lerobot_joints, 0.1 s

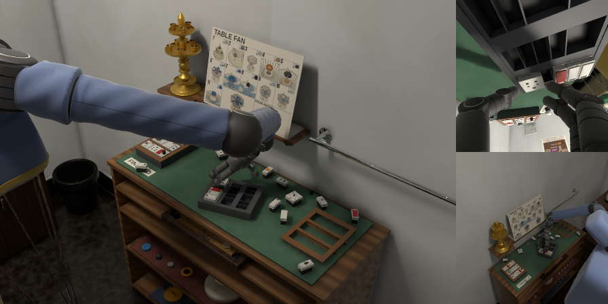R joints 67 49 -95 78 -56 27 -59, 754 -294 78, -14 60 -79, -98 -1 17, 49, tips 0 -37 177, 15 37 178, -15 32 177. Torso joints 914. Base. Camera -388 -1335 1238, 62 55 -56, 66 -75 -1
{"j1.pos": 67.4, "j2.pos": 49.3, "j3.pos": -94.7, "j4.pos": 77.7, "j5.pos": -55.9, "j6.pos": 27.1, "j7.pos": -58.9, "grip.pos": 32, "thumb_x.pos": 0.0, "thumb_y.pos": -36.7, "thumb_z.pos": 176.6, "index_x.pos": 15.2, "index_y.pos": 37.0, "index_z.pos": 178.1, "middle_x.pos": -15.2, "middle_y.pos": 32.4, "middle_z.pos": 177.3, "t1.pos": 914.0, "forward.pos": 0.0, "left.pos": 0.0, "turn_left.pos": 0.0}

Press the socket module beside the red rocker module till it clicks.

{"j1.pos": 67.3, "j2.pos": 49.3, "j3.pos": -94.7, "j4.pos": 77.7, "j5.pos": -55.9, "j6.pos": 27.1, "j7.pos": -58.9, "grip.pos": 33, "thumb_x.pos": 0.0, "thumb_y.pos": -37.3, "thumb_z.pos": 176.6, "index_x.pos": 15.2, "index_y.pos": 36.2, "index_z.pos": 178.6, "middle_x.pos": -15.2, "middle_y.pos": 35.4, "middle_z.pos": 178.1, "t1.pos": 914.0, "forward.pos": 0.0, "left.pos": 0.0, "turn_left.pos": 0.0}
